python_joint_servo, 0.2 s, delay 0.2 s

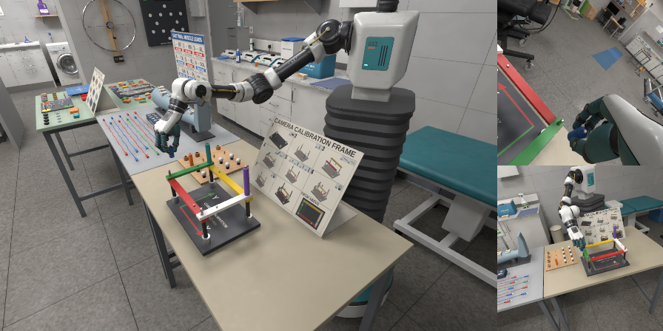R joints 33 45 66 42 -67 -6, 538 -594 1022, 3 0 -100, 98 -19 3, 7, tips 16 38 124, 23 62 124, 3 58 121, -10 40 67, -21 39 60. Torso joints 449. Base. Camera 1172 64 1466, -75 -41 -52, -46 89 -4
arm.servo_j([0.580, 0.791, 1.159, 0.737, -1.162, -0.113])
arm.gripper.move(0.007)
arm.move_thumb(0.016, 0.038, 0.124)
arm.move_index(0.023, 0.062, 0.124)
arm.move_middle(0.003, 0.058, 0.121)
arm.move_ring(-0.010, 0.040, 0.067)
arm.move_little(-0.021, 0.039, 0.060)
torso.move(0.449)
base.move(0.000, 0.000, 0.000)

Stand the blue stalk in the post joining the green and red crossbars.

arm.servo_j([0.575, 0.793, 1.167, 0.738, -1.162, -0.107])
arm.gripper.move(0.000)
arm.move_thumb(0.016, 0.052, 0.119)
arm.move_index(0.021, 0.055, 0.122)
arm.move_middle(0.004, 0.052, 0.118)
base.move(-0.002, -0.011, 0.057)
